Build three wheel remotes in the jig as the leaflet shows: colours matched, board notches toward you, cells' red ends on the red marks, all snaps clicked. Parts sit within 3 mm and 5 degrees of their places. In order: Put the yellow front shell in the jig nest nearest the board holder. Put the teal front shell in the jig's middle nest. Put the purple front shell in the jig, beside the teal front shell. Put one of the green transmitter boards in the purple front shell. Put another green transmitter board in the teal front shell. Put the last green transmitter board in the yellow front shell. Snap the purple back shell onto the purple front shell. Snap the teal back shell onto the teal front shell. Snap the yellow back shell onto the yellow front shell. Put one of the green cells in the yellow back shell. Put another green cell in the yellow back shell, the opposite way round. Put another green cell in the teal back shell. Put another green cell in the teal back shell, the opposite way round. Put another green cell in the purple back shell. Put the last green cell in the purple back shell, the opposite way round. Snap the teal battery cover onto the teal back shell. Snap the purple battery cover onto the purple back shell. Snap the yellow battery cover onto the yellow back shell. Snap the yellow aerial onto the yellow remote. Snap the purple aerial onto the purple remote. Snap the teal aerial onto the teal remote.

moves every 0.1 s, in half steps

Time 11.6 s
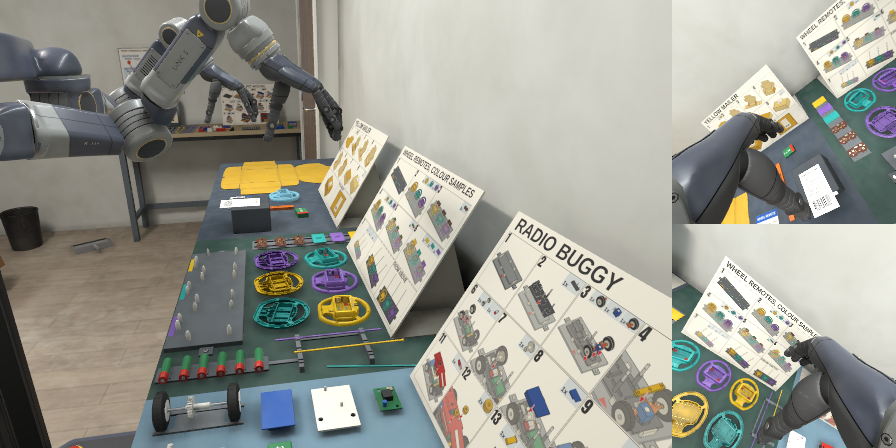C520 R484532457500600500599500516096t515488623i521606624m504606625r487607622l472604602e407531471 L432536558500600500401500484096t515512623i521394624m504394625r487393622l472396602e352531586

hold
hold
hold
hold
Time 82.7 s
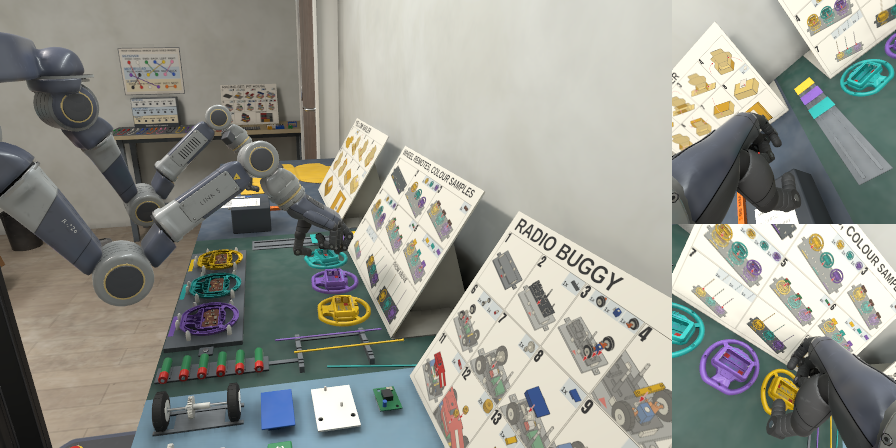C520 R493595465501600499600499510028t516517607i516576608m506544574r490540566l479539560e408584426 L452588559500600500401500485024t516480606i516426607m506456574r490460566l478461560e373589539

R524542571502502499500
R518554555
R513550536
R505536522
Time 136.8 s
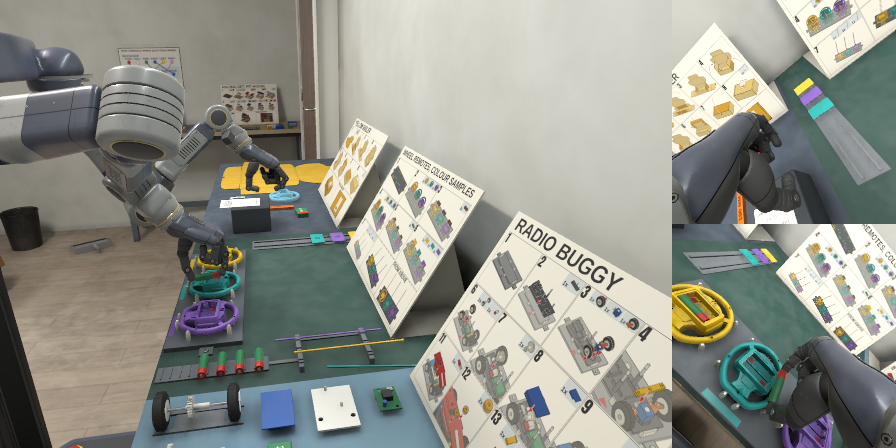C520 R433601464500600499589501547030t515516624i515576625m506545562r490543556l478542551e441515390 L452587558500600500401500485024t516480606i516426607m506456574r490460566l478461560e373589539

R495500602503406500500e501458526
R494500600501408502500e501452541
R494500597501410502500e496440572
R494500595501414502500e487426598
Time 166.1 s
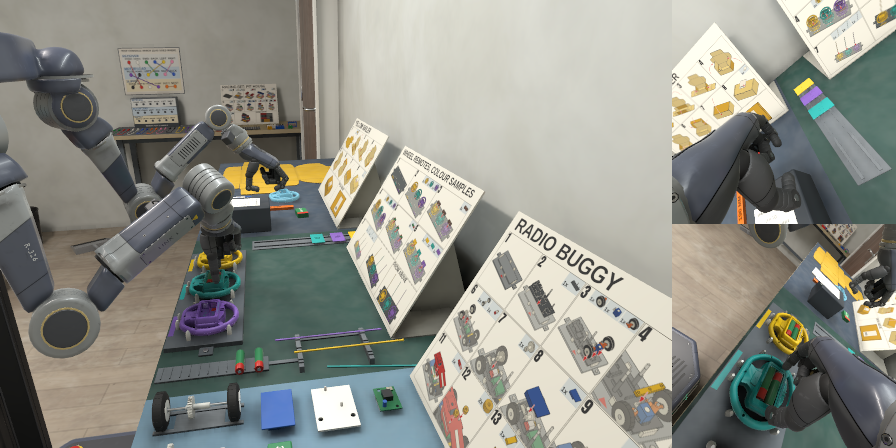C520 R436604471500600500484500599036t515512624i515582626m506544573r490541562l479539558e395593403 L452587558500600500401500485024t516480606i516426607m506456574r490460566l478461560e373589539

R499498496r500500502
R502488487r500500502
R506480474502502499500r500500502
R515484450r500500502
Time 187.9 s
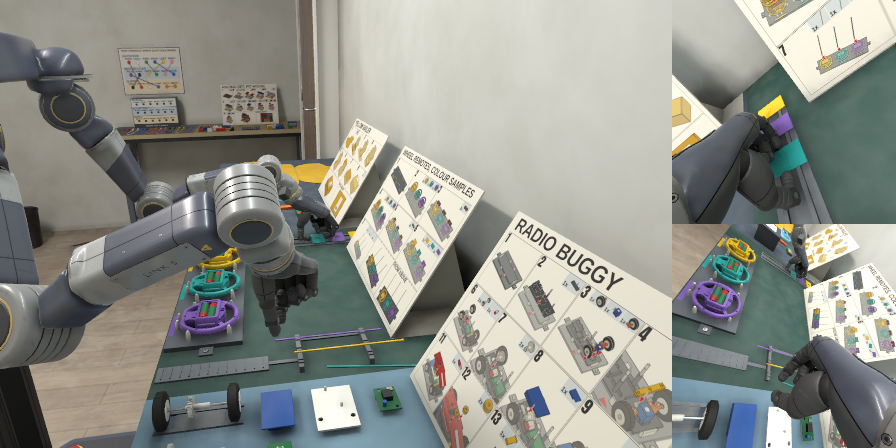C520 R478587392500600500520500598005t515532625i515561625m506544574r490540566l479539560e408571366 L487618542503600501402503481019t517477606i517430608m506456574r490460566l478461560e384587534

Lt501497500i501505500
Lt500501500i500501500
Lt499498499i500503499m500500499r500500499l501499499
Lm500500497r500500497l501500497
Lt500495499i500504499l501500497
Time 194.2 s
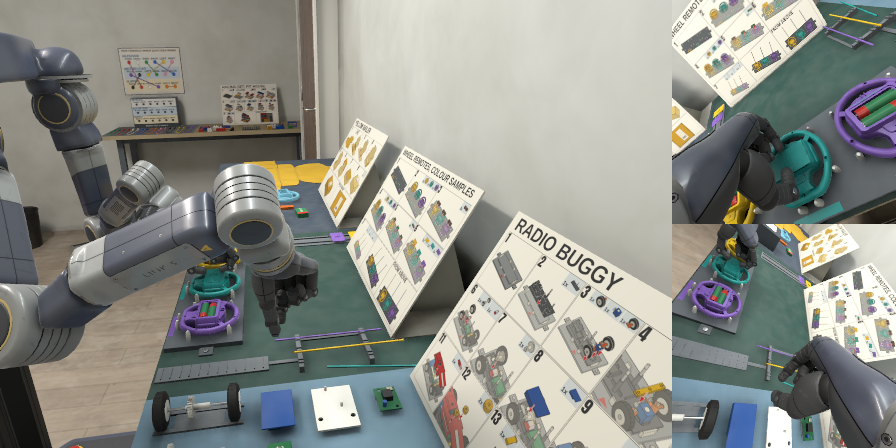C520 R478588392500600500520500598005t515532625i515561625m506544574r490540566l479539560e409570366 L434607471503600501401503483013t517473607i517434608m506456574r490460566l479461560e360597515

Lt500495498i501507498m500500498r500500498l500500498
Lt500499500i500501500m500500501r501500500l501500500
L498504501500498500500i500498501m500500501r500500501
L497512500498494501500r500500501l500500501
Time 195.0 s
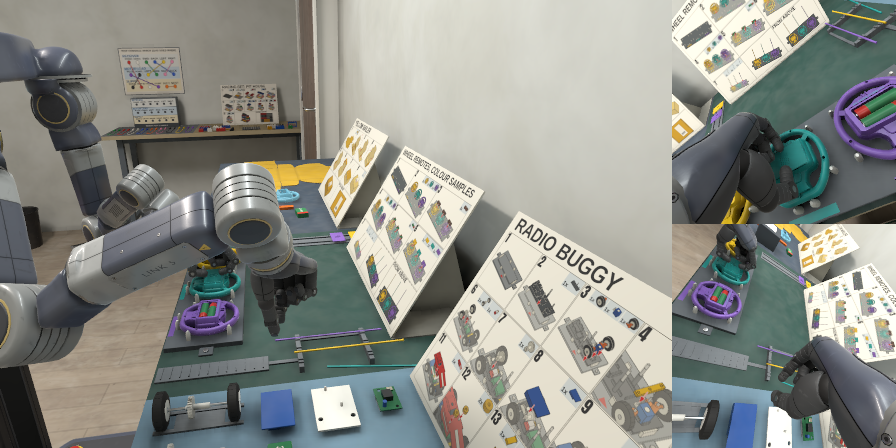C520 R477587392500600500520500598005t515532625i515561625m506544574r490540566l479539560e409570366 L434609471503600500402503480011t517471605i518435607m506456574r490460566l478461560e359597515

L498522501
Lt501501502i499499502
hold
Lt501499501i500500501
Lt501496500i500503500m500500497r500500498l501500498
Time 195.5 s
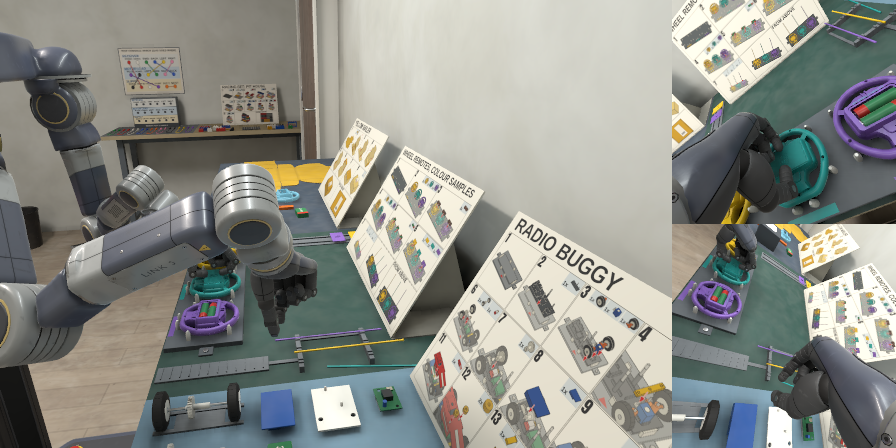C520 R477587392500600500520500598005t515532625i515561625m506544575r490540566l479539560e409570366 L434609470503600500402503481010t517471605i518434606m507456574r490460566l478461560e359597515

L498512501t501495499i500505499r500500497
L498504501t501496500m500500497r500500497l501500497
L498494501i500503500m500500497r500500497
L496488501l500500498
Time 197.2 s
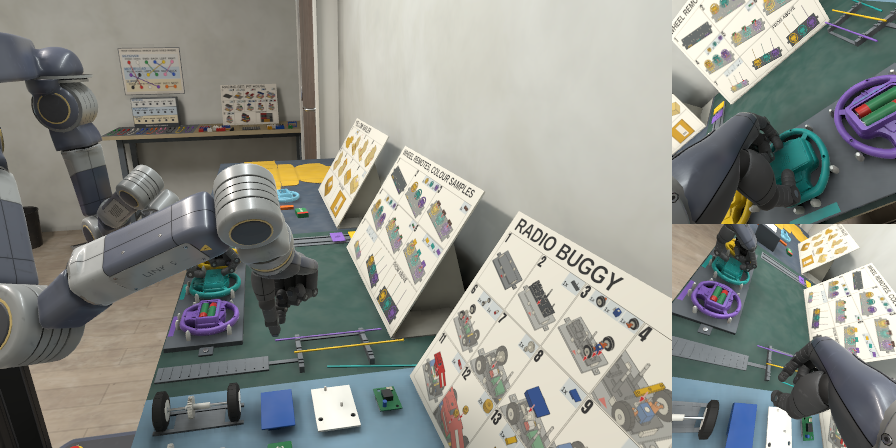C520 R477587392500600500520500598005t515532625i515561625m506544574r490540566l479539560e409570366 L434609471503600501402503480018t517476607i517430608m507456574r490460566l479461560e359597515

Li500503498r500500499l500500499
Lt500497499i501505498m500500497r500500497l500500497
Ll501500497
L497496503t501495498i501506498m500500497r500500497
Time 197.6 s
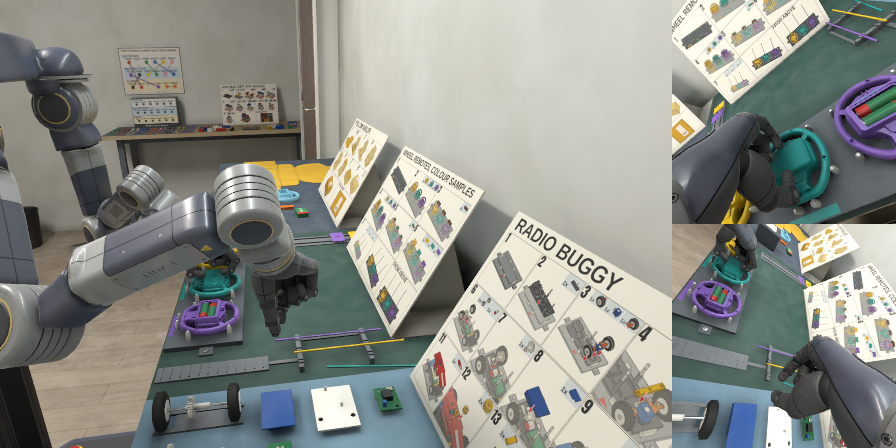C520 R478588392500600500520500598005t515532625i515561625m506544574r490540566l479539560e409570366 L434609471503600501402503480018t517476607i517431608m507456572r490460563l479461558e359597515

L498494501m500500497r500500497l501499497
L498492501m500500497
L497492500m500500497r500500497l500500498
Lm500500497r500499497l500500498
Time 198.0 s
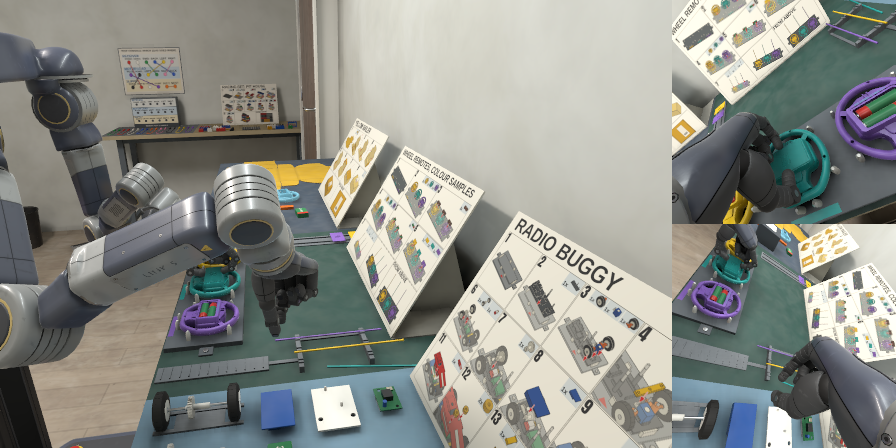C520 R478588392500600500520500598005t515532625i515561625m506544574r490540566l479539560e409570366 L434608471503600501402503480018t518476607i517431608m507456568r490460560l479460555e360597515

hold
Lm500500497r500499498l500499498
hold
hold
L498504504t499495498m500499498r499499499l500499499
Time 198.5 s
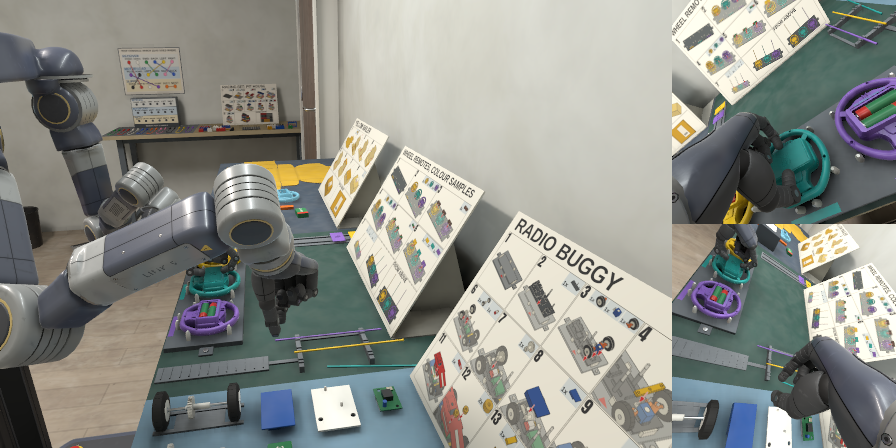C520 R478588392500600500520500598005t515532625i515561625m506544575r490540566l479539560e409570366 L434608471503600501402503480018t518476607i517431608m507456564r491459557l479459552e360597515

L498508504499500498500t499497499i500504499m500499499
L498506501t500499500i500502500r500499500
Lt500501500i500499500m500501501r501501501l500501501
Lt500503500i500498500
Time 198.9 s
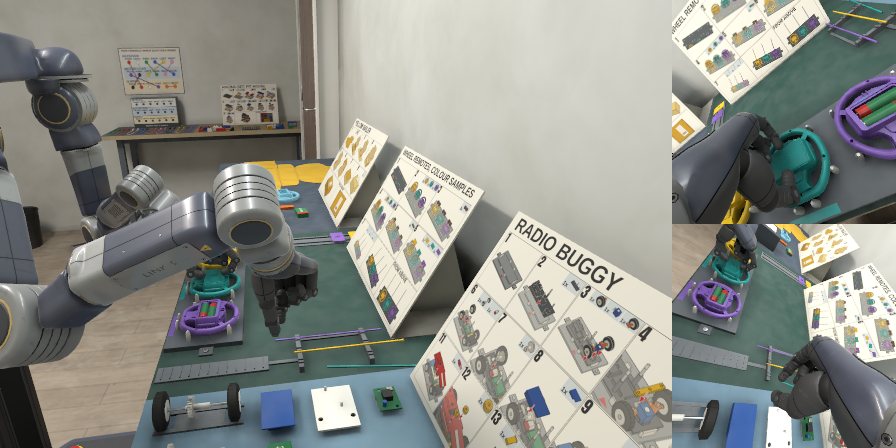C520 R477587392500600500520500598005t515532625i515561625m506544575r490540566l479539560e409570366 L434609471504600500402504480018t517476607i517431608m507456563r490459557l478459552e358597515

Lt500504500i500496499
Lt500502500m500500504r500501502l500500502
Lm500500506
Lm500500506r499499505l501502503
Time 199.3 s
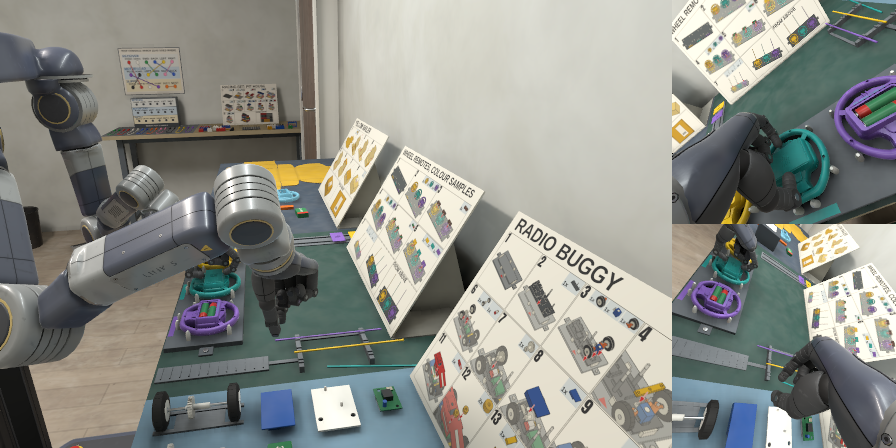C520 R478588392500600500520500598005t515532625i515561625m506544574r490540566l479539560e409570366 L434609471504600500402504480023t517480607i517427607m507456568r491460559l478459554e358597515

Lm500500506r499500504l501502503
Lr500501503l501501503
Lr500500502
Lt499500500r500500502l500500502
Lm500500501r500500502l500500502
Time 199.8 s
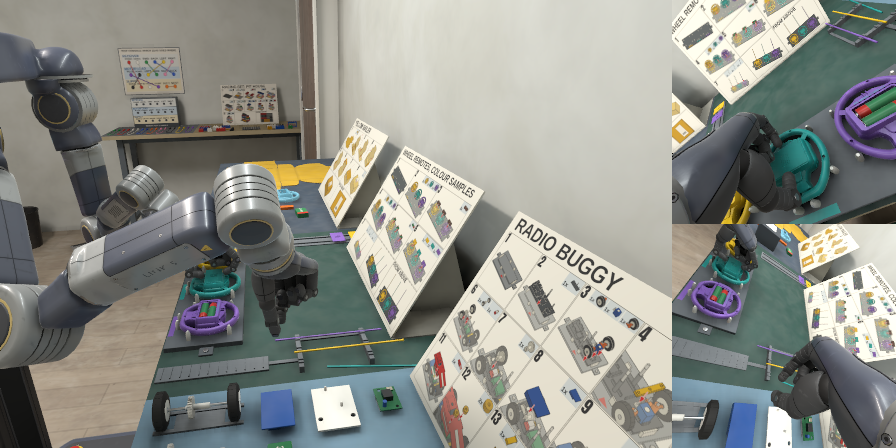C520 R478588392500600500520500598005t515532625i515561625m506544575r490540566l479539560e409570366 L434609471504600500402504480023t517480607i517427607m507457573r490460564l479461558e358597515

Lr500500502
Rt500495501i499507502
Rt500482502i499521503
Rt500467501i499534500
Rt500463498i500535497
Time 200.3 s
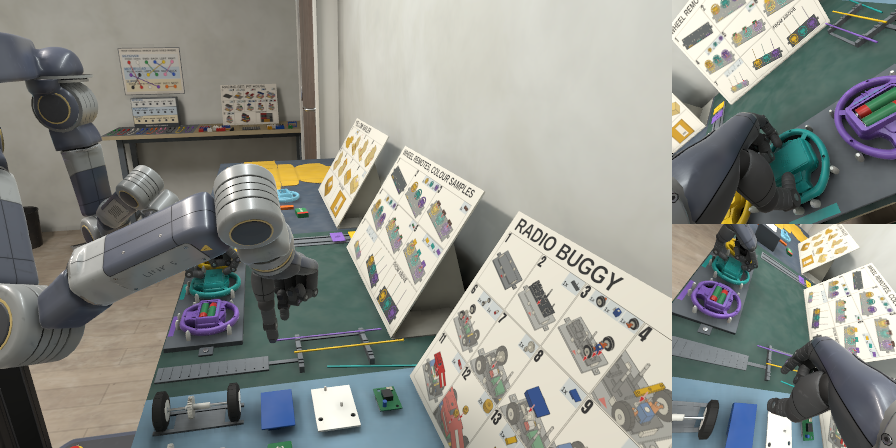C520 R478588392500600500520500598034t515514627i514582628m506544574r490540566l479539560e409570366 L434609471504600500402504480023t516479607i517427607m507457574r490460566l479461559e358597515

Rt500473496i501523496
hold
hold
hold
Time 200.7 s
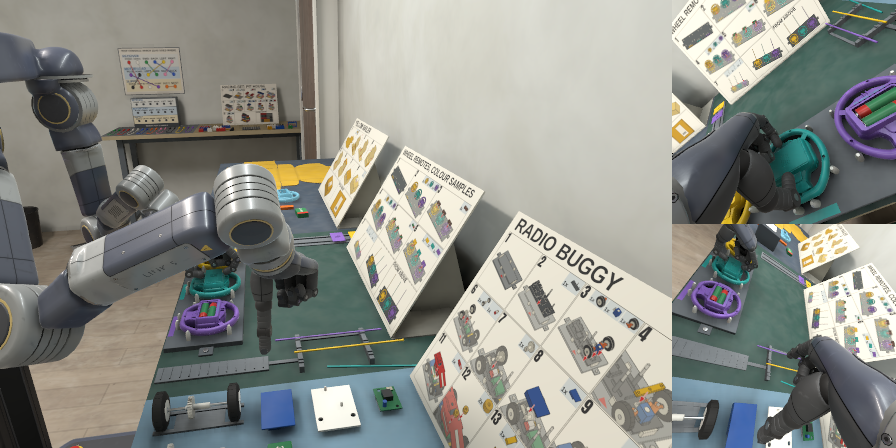C520 R478588392500600500520500598072t515488623i515605624m506544574r490540566l479539560e409570366 L434609471504600500402504480023t516479607i517427607m507457574r490460566l479461559e358597515

Rt500503501i500496501 L500486503
Rt500511501i500489501 L504472507e529496507
Rt500511501i500488501 L517474523
Rt500511500i500487495 L531486539
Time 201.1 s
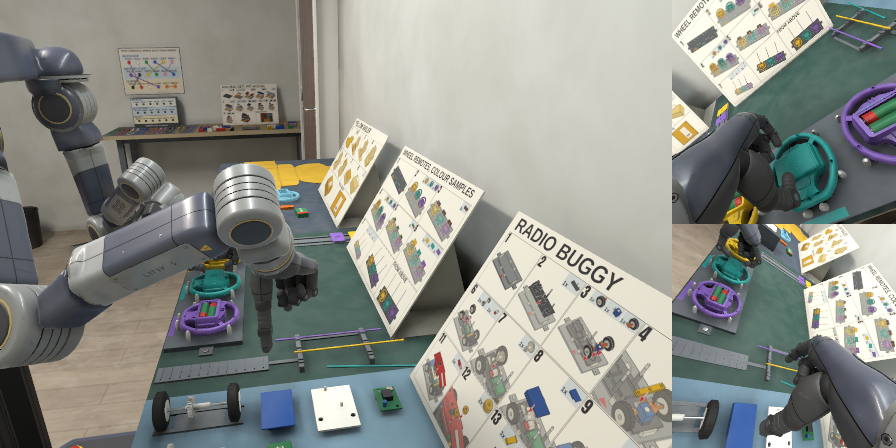C520 R478587392500600500520500598057t515497625i515595625m506544574r490540566l479539560e409570366 L436605473504600500402504480023t516480607i517427607m507457574r490460566l479461559e362597516

Rt501509496i500487487 L548494556
Rt500511489i500487483 L561496569
Rt501512483i501490488 L568498576
Rt501510486i502490495 L569498578
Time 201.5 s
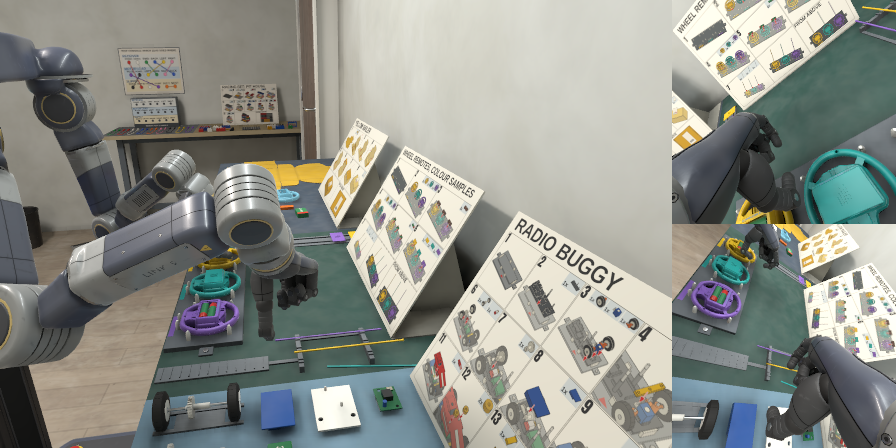C520 R478588392500600500520500598034t516512614i516577608m506544574r490540566l479539560e409570366 L448604487503600500402503481023t516480607i517427607m507457574r490460566l479461559e365596518

Rt501512492i501490499 L568498579502500499500
Rt500510498i501488500 L568496579
Rt501511499i501495500 L568496579
Ri501495500 L570496579
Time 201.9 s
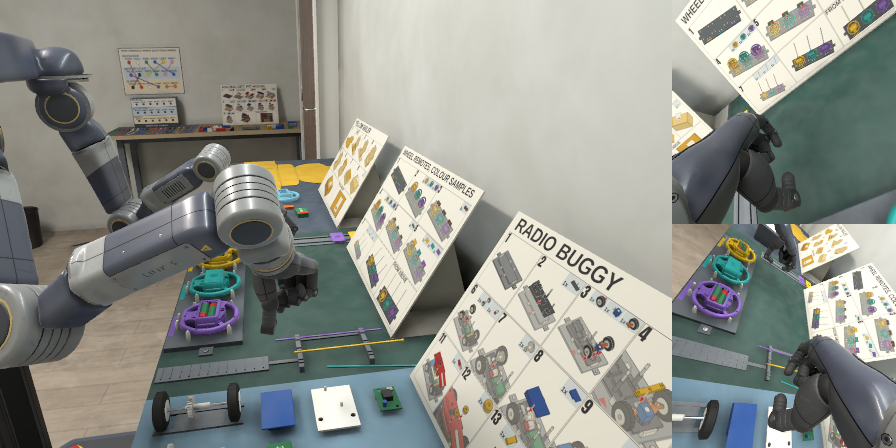C520 R478588392500600500520500598014t517525607i518565608m506544574r490540566l479539560e409570366 L464604504503600501402503481023t516480607i517427607m507457574r490460566l479461559e373594522

Rt501505500 L570498579
Rt500501500i500498499 L569498578e544474536
Rt500504498i501490496m500500498r500500498l500500498 L568496579
Rt500502500i500499500m500499500r501500500l500499500 L568496579
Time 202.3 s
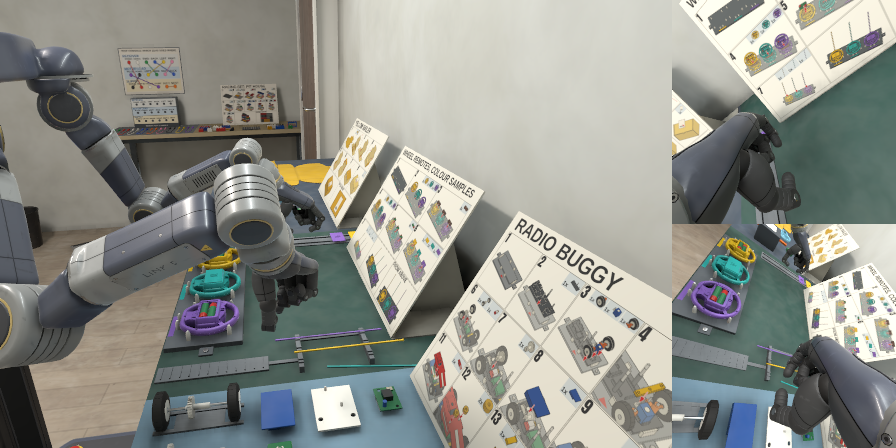C520 R478587392500600500520500598007t517531606i518560606m506544574r490540566l479539559e408570366 L479604521503600501402503481023t516480607i517427607m507457574r490460566l479461559e383588529

Rt501506498i501494498m500500499r500500499l500500499 L569498578
Rt500500501i499504502m500500501r500500501l500500501 L568500576
L564510572
L556522563
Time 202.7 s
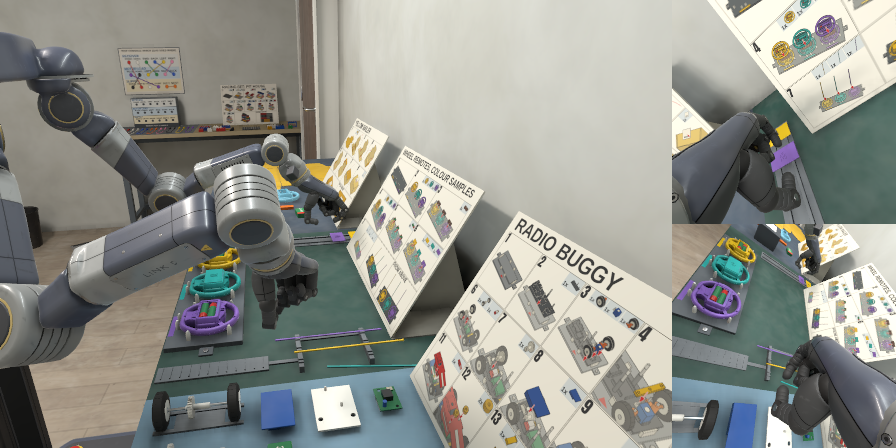C520 R478588392500600500520500598004t518533606i518560607m506544574r490540566l478539560e408570366 L494604537503600501402503481023t516480607i517427607m507457574r490460566l479461559e393580535

L539528546
L523526527
L509516511
L501506502
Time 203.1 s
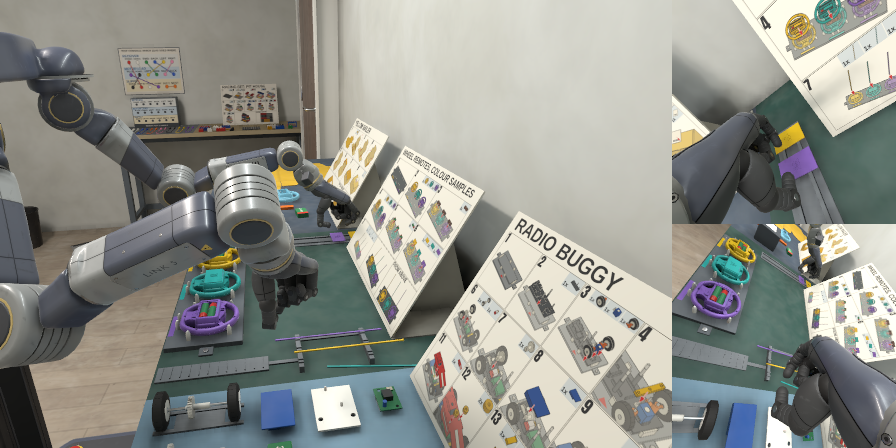C520 R478587392500600500520500598005t517532606i518561608m506544574r490540566l478539560e408570366 L501610545503600501402503481023t516480607i517427607m507457574r490460566l479461559e397576537

hold
L497500500500502500500
hold
hold
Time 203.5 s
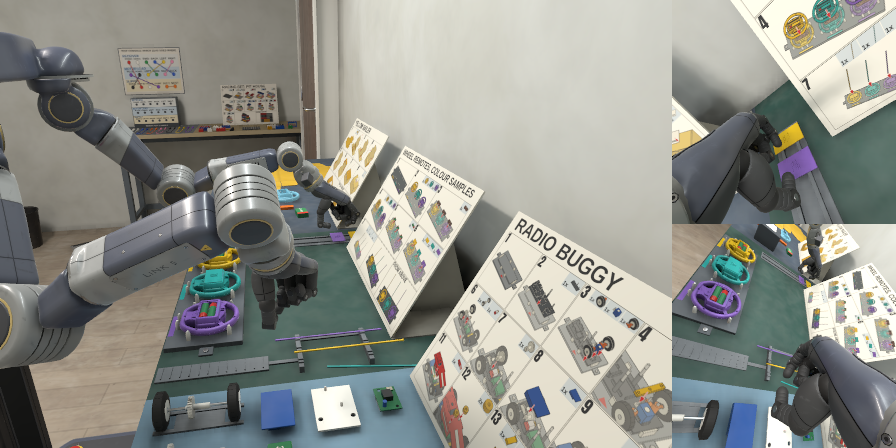C520 R478587392500600500520500598005t517532606i518561608m506544574r490540566l478539560e408570366 L501610545503600501402503481023t516480607i517427607m507457574r490460566l479461559e397577537

hold
hold
R497496500
hold
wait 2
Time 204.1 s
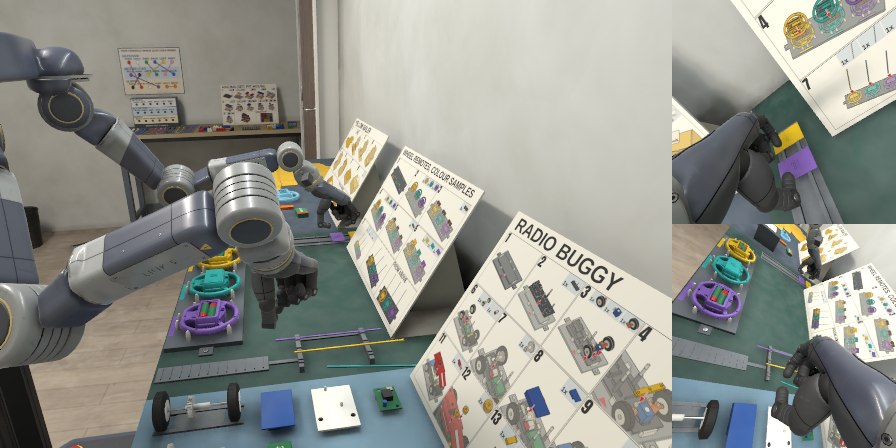C520 R477587392500600500520500598005t517532606i518561608m506544574r490540566l478539560e408570365 L501610545503600501402503481023t516480607i517427607m507457574r490460566l479461559e397577537

L497512500
L497526500
L497528500
L498522501
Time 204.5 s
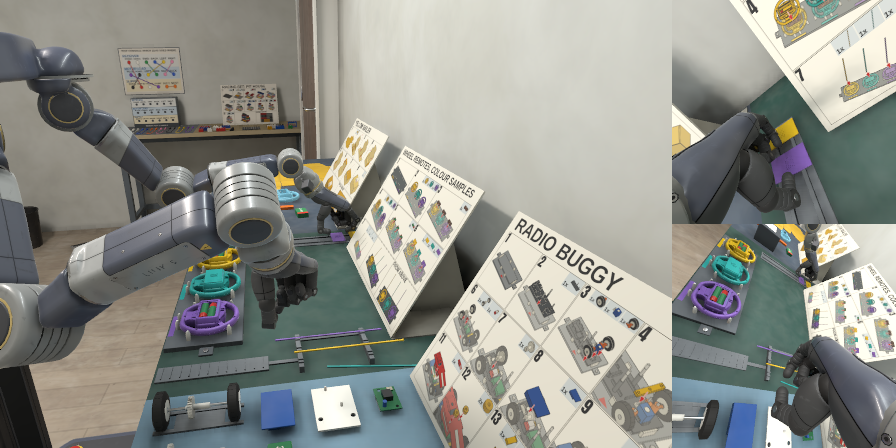C520 R477587392500600500520500598005t517532606i518561608m506544574r490540566l478539560e408570365 L501615544503600501402503481023t516480607i517427607m507457574r490460566l479461559e396577536

L497520503
L496518501
L497510500
hold
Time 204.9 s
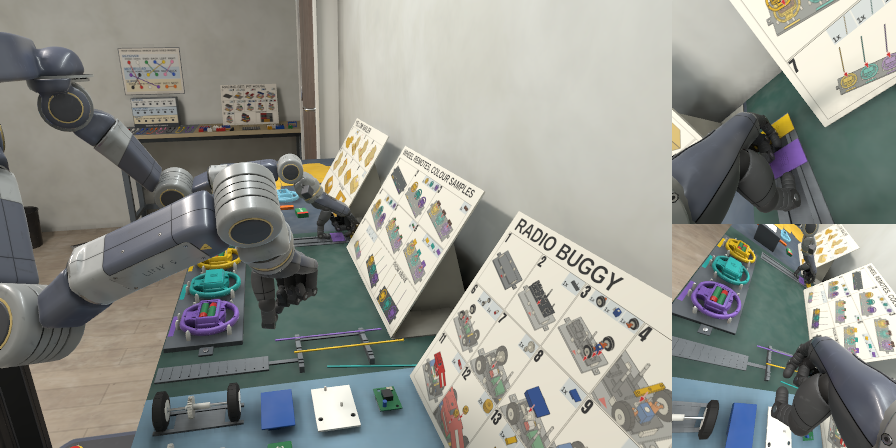C520 R477587392500600500520500598005t517532606i518561608m506544574r490540566l478539560e408570365 L501618545503600501402503481023t516480607i517427607m507457574r490460566l479461559e396578536

hold
Lt501495500i500504501
hold
Li500505501
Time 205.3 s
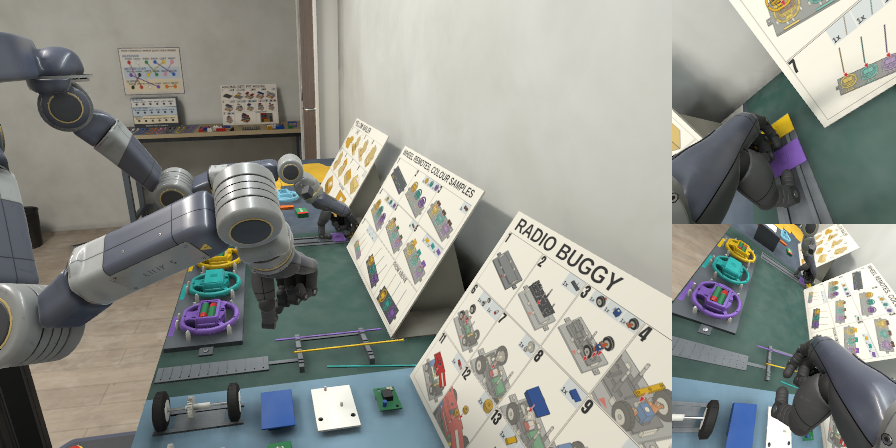C520 R477587392500600500520500598005t517532606i518561608m506544574r490540566l478539560e408570365 L501618544503600501402504481018t517476607i517430608m507457574r490460566l479461559e396578536

Lt500502499i500501499
Lt500499499i501503498m500500499r500500499l500500499
Lt500497499i501503498m500500497r500500497l500500498
Ll501500497
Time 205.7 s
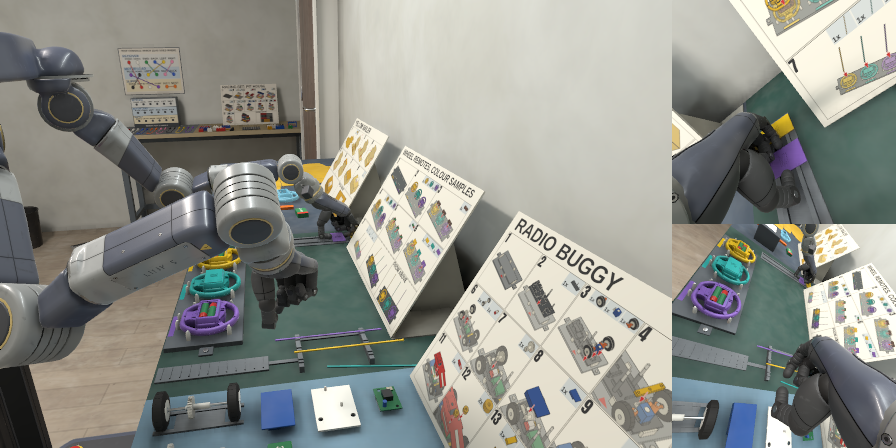C520 R477587392500600500520500598005t517532606i518561608m506544574r490540566l478539560e408570365 L501618544503600501402503481018t517477606i517431607m507456573r490460565l479461558e396578536

Lt500496499i500504499m500500497r500500497
Lm500500497r500500497l501499498
Lm500500497l500499498
Lm500500497r500499498
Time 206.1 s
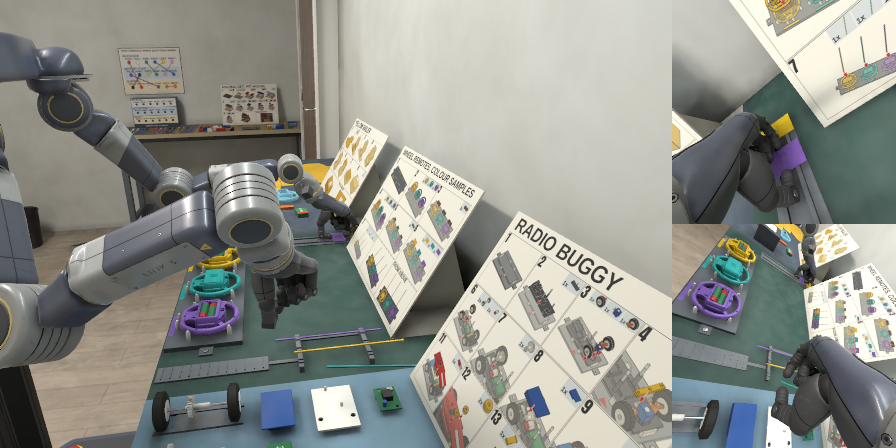C520 R477587392500600500520500598005t517532606i518561608m506544574r490540566l478539560e408570365 L501618544503600501402503481017t517476606i517431607m507456569r490460561l479460555e396578536

L498498501
L498490501
L497480500r499499499l500499499
L496470498
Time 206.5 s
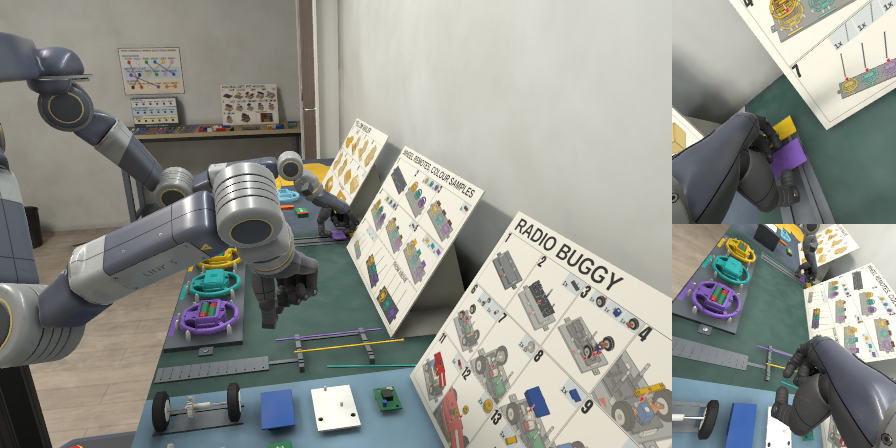C520 R478587392500600500520500598005t517532606i518561608m506544574r490540566l478539560e408570365 L501615544503600501402503481017t517476606i517431607m507456567r490459560l479459554e396578536

L492464494
L486452478
L476448457
L462466430
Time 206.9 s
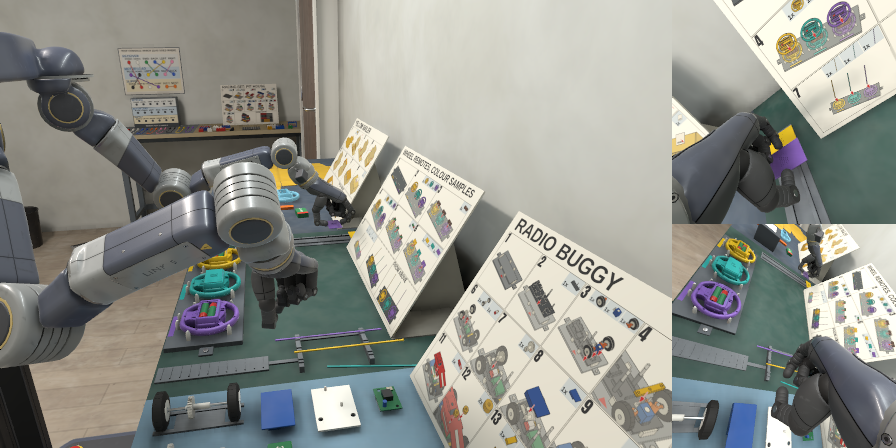C520 R477587392500600500520500598005t517532606i518561608m506544574r490540566l478539560e408570365 L497605538504600501402504481017t517476606i517431607m507456567r490459559l478459554e395579535

L452486412
L448496405e472528477
L449500404500502500500
L448502405
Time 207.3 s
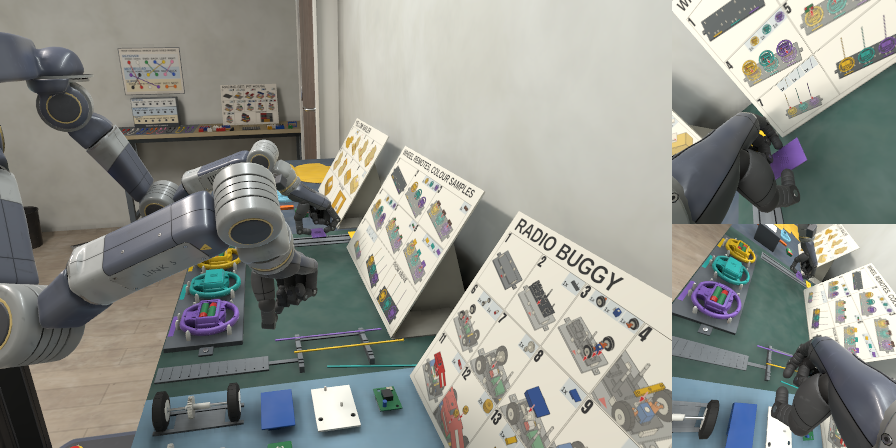C520 R477587392500600500520500598005t517532606i518561608m506544574r490540566l478539560e408570365 L486605517504600501402504482017t517476606i517431607m507456567r490459559l478459554e389585530

L447500404
L448500405
L449500404
L449500404
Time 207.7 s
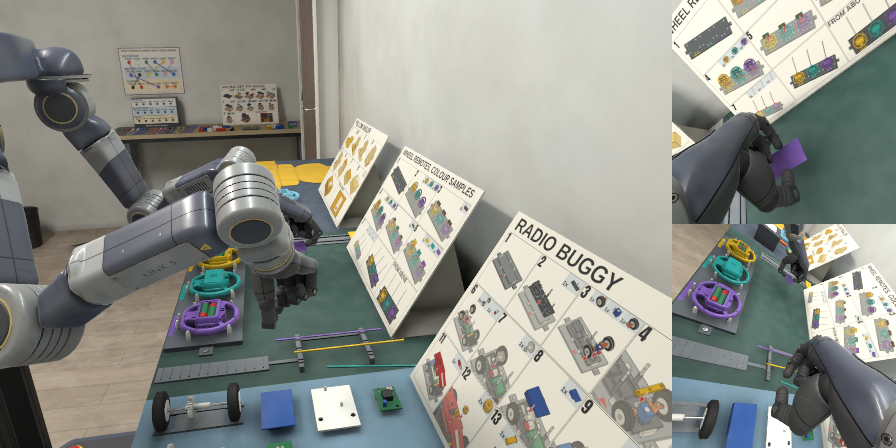C520 R477587392500600500520500598005t517532606i518561608m506544574r490540566l478539560e409570365 L476605496504600501402504482017t517476606i517431607m507456567r490459559l478459554e384589523

L448500405
L448500405
L448500405
L449498407
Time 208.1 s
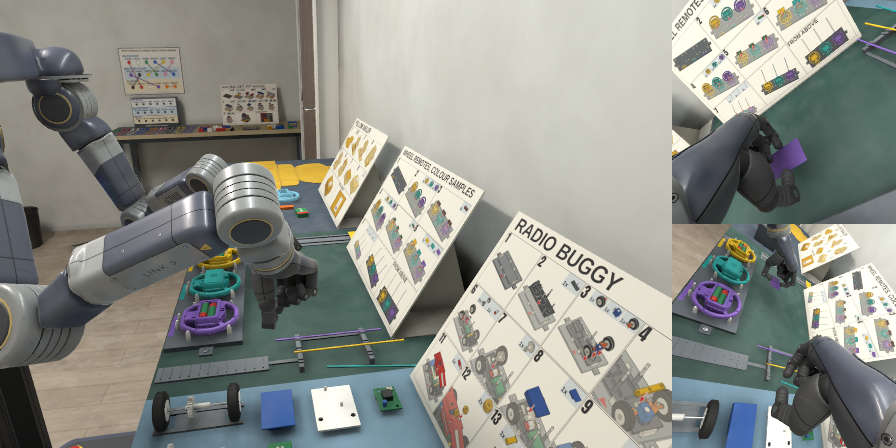C520 R477587392500600500520500598005t517532606i518561608m506544574r490540566l478539560e409570365 L465605475504600501402504482017t517476606i517431607m507456567r490459559l478459554e383591517

L449500407e516494476
L452500410
R498498501 L455500417
L463498435
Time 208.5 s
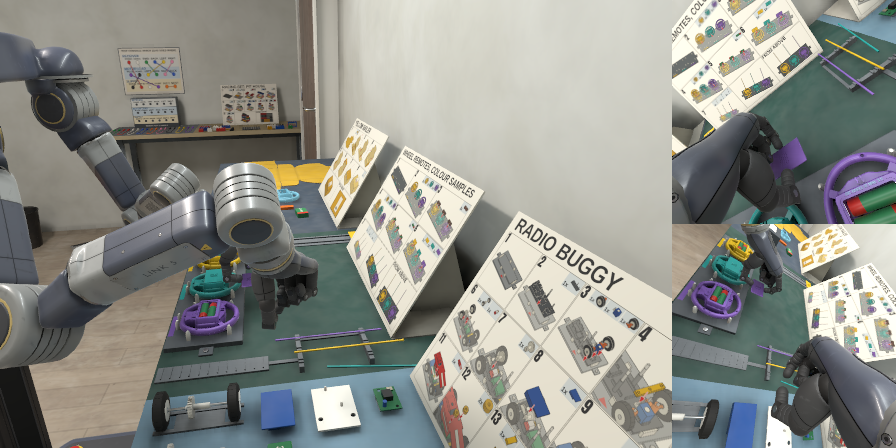C520 R478587392500600500520500598005t517532606i518561608m506544574r490540566l478539560e409570365 L455605455504600501402504482017t517476606i517431607m507456567r490459559l478459554e387589511

L472498455
L486500478
L495498494
hold
